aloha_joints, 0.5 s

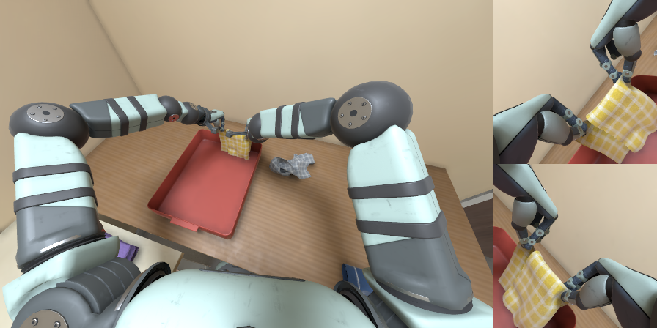R joints 123 -10 38 86 32 13 15, 614 46 147, 20 21 -96, 98 -6 19, 0, tips 13 29 106, 21 42 105, 7 42 105, -8 36 47. L joints 114 36 49 87 21 1 -53, 641 155 148, 12 -16 -98, -91 37 -17, 0, tips 10 -33 104, 18 -33 102, 5 -44 105, -9 -36 47. Torso joints 715. Base. Head 5 55. Camera 128 8 637, 57 5 -82, 9 -100 0
[1.993, 0.620, 0.856, 1.526, 0.370, 0.015, -0.927, 0.00, 0.010, -0.033, 0.104, 0.018, -0.033, 0.102, 0.005, -0.044, 0.105, -0.009, -0.036, 0.047, 2.150, -0.166, 0.663, 1.493, 0.563, 0.231, 0.267, 0.00, 0.013, 0.029, 0.106, 0.021, 0.042, 0.105, 0.007, 0.042, 0.105, -0.008, 0.036, 0.047, 0.715, 0.000, 0.000, 0.000, 0.088, 0.961]

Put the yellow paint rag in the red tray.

[1.982, 0.656, 0.845, 1.582, 0.330, 0.072, -0.947, 0.00, 0.015, -0.053, 0.095, 0.016, -0.030, 0.100, 0.004, -0.034, 0.100, -0.009, -0.035, 0.047, 2.142, -0.185, 0.663, 1.524, 0.582, 0.283, 0.296, 0.00, 0.015, 0.055, 0.095, 0.016, 0.030, 0.100, 0.005, 0.033, 0.100, -0.008, 0.035, 0.048, 0.715, 0.000, 0.000, 0.000, 0.087, 0.961]
